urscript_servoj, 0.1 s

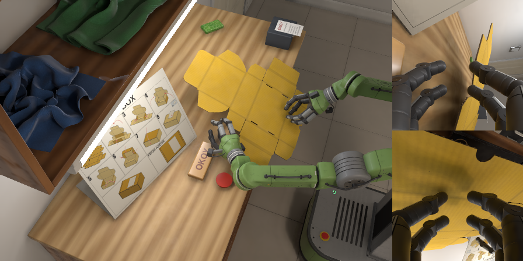R joints -25 -42 48 101 18 -67 -72, 476 -13 870, 70 32 -64, -42 91 0, 24, tips 19 -20 147, 18 20 147, -18 20 147, -18 -20 147. L joints 21 11 41 35 101 -79 100, 708 193 921, 68 -71 -19, -4 -30 95, 29, tips 19 22 146, 18 -23 147, -18 -22 147, -18 22 147. Torso joints 678. Base. Camera 472 967 1999, 22 -55 -81, -92 -38 0
servoj([-0.4364, -0.7337, 0.8430, 1.7641, 0.3186, -1.1735, -1.2495]) # right
rq_move(207) # right
set_thumb([0.019, -0.020, 0.147]) # right
set_index([0.018, 0.020, 0.147]) # right
set_middle([-0.018, 0.020, 0.147]) # right
set_ring([-0.018, -0.020, 0.147]) # right
servoj([0.3610, 0.1881, 0.7156, 0.6145, 1.7705, -1.3774, 1.7484]) # left
rq_move(197) # left
set_thumb([0.019, 0.022, 0.146]) # left
set_index([0.018, -0.023, 0.147]) # left
set_middle([-0.018, -0.022, 0.147]) # left
set_ring([-0.018, 0.022, 0.147]) # left
set_torso([0.678])
set_base([0.000, 0.000, 0.0000])

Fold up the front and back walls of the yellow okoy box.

servoj([-0.4368, -0.7350, 0.8421, 1.7650, 0.3188, -1.1711, -1.2499]) # right
set_index([0.018, 0.021, 0.146]) # right
servoj([0.3034, 0.2638, 0.6808, 0.5765, 1.7745, -1.4448, 1.7197]) # left
rq_move(192) # left
set_index([0.018, -0.026, 0.147]) # left
